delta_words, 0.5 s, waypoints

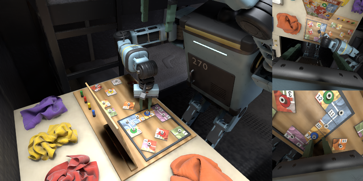R 48 578 626, 0 100 0, -100 0 -3, 28. L 62 158 557, 0 100 0, -54 0 84, 110. Base. Camera 637, 0 61 79, 100 -1 0

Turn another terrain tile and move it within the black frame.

R left 154 up 11 away 114 cw 24 L right 0 B500500500
